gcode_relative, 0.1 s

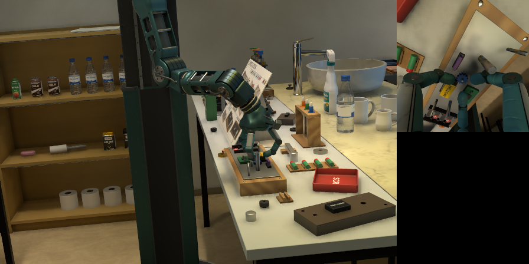R 356 292 882, 0 0 -100, 0 -100 0, 34, tips 0 -25 136, 21 12 136, -23 13 136. Base. Camera 1811 30 1373, -96 6 -26, 8 99 -7

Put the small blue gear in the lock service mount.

G91 G1 X4.8 Y-8.5 Z8.2 A-0.1 B0.0 C-5.3 S17.6
M100 (thumb) 0.0 1.2 -0.6
M100 (index) -1.4 -0.7 -0.7
M100 (middle) 1.6 -0.6 -0.6
